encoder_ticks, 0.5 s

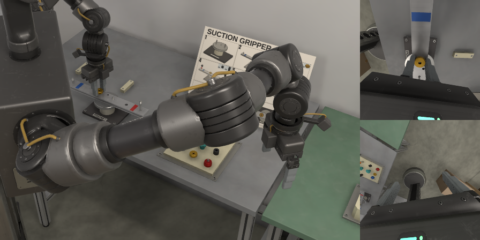R joints 126 25 -126 89 -72 32 148, 573 -268 418, 0 0 -100, 0 -100 0, 110. L joints 64 86 -105 121 -54 -21 -119, 255 506 93, -1 0 -100, 83 56 0, 26. Torso joints 940. Base. Camera 103 -1017 1311, 22 71 -67, 96 -26 3
3480,2335,610,3057,1233,2417,3736,110,2771,3030,849,3422,1439,1805,698,26,940,0,0,2048

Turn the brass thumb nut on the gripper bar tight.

3480,2334,610,3056,1233,2418,3736,110,2753,3029,869,3420,1437,1805,256,0,940,0,0,2048
